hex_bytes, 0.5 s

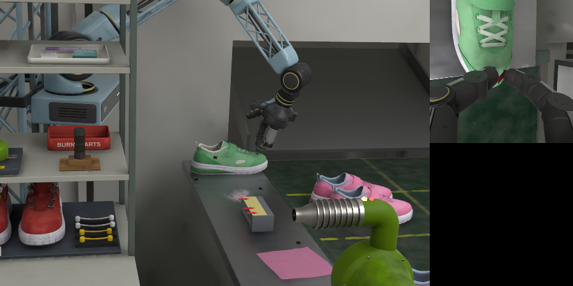R 183 704 2296, -34 89 31, -9 -36 93, 6, tips 0 -16 176, 30 125 157, 0 13 178, -30 123 158. Base. Camera 802, 1 30 96, 100 -4 0

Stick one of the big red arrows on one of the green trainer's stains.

80C79B84485E7F97FDF69800800800800800800800800800800800800800800800
